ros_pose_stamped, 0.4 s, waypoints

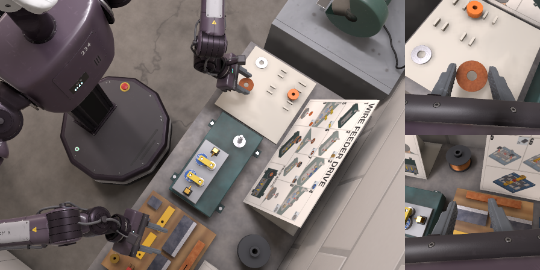R 542 -250 219, 69 21 -70, 30 -95 0, 47. L 474 309 72, 60 29 -75, 44 -90 0, 49. Base. Camera 633 -167 1401, -13 18 -97, 82 57 0
right_pose: {position: {x: 0.5422, y: -0.2499, z: 0.2186}, orientation: {x: -0.910, y: -0.139, z: -0.386, w: 0.057}}
right_gripper: {position: 0.0468}
left_pose: {position: {x: 0.4738, y: 0.3090, z: 0.0720}, orientation: {x: -0.911, y: -0.212, z: -0.346, w: 0.078}}
left_gripper: {position: 0.0487}
base: {forward: 0.0000, left: 0.0000, turn_left: 0.000}

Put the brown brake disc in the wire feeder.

right_pose: {position: {x: 0.5426, y: -0.2505, z: 0.2183}, orientation: {x: -0.910, y: -0.139, z: -0.386, w: 0.057}}
left_pose: {position: {x: 0.5197, y: 0.2198, z: 0.1707}, orientation: {x: -0.930, y: -0.088, z: -0.355, w: 0.033}}
left_gripper: {position: 0.0373}
base: {forward: 0.0000, left: 0.0001, turn_left: 0.000}
